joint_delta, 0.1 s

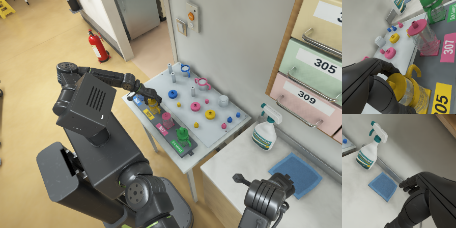R joints -64 76 91 125 87 -81 21, 376 -426 314, 0 0 -100, 100 0 0, 81, tips 13 -10 103, 18 89 104, 3 90 105, -11 90 102, -24 88 86. L joints 88 94 -116 130 72 -32 -1, 365 297 79, 0 0 -100, -76 64 0, 56, tips 13 -3 105, 20 -71 105, 5 -72 105, -9 -35 47, -18 -35 43. Torso joints 768. Base. Camera 101 -452 1009, 26 54 -80, 79 -60 -15

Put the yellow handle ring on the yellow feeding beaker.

L509513511521468478561502t500501500i500498500m500498500r500500500l501501501 B500500500
